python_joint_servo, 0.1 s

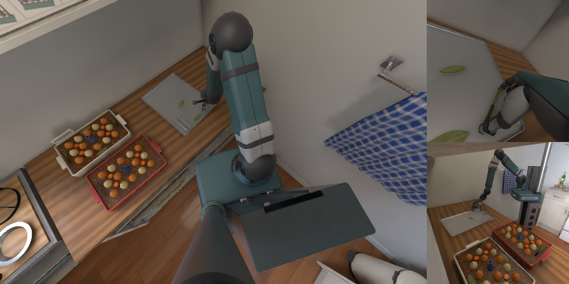R joints -7 44 123 -26 19, 555 83 26, 3 20 -98, 99 -15 0, 56, tips 15 -2 124, 15 95 125, 6 44 71. Torso joints 644. Base. Camera -6 159 790, 35 -9 -93, -25 -97 0
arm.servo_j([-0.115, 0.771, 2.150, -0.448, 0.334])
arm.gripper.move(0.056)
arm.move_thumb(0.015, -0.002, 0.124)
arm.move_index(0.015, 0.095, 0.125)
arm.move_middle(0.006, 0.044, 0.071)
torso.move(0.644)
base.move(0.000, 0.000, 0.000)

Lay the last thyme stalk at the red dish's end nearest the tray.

arm.servo_j([-0.115, 0.726, 2.164, -0.417, 0.334])
arm.gripper.move(0.041)
arm.move_thumb(0.015, 0.005, 0.125)
arm.move_index(0.015, 0.087, 0.126)
arm.move_middle(0.006, 0.044, 0.069)
base.move(0.000, 0.000, 0.001)
